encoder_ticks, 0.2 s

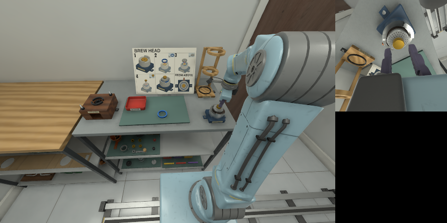R joints 0 11 -20 108 -16 73 75, 455 -124 121, 0 0 -100, -89 46 0, 35. Torso joints 349. Base. Camera 20 181 516, 68 -3 -73, -4 -100 0
2050,2171,1818,3277,1868,2876,2898,35,349,0,0,2048

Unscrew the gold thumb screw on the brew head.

2023,2175,1774,3294,1889,2857,3173,35,349,0,0,2048
